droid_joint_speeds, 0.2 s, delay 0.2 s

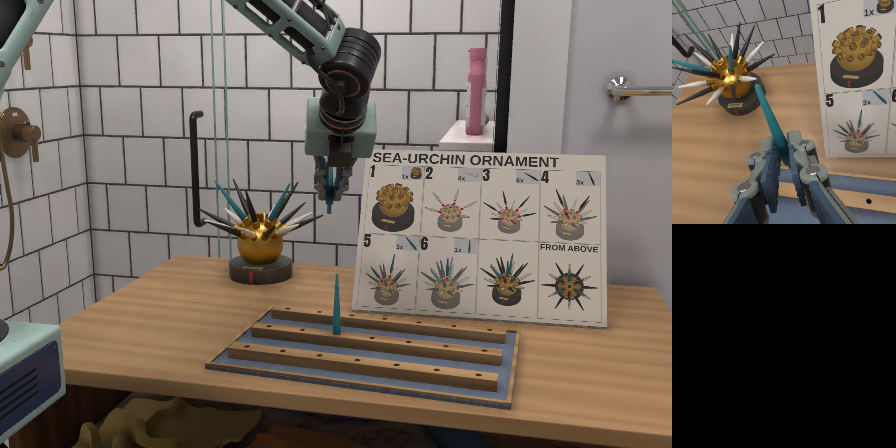R joints 35 27 -17 102 68 56 -107, 548 -296 230, 69 24 -68, 27 -96 -6, 11. Torso joints 374. Base. Camera -542 -535 425, 95 20 -22, 21 -98 0

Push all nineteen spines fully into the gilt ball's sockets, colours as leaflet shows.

[-0.59, 0.08, -0.07, -0.40, -0.50, -0.31, 1.11, 1.00, 0.000, 0.000, 0.000, 0.00]
